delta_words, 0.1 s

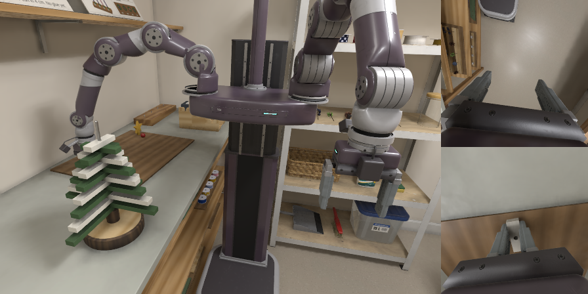R -510 507 912, 0 100 0, -96 0 27, 23. L 262 291 412, 0 100 0, 98 0 -21, 94. Base. Camera 531, 1 39 92, 100 -2 0

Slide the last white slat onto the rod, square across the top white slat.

R right 1 up 22 near 2 ccw 1 close 23 L right 0 tipaway 0 B500500500
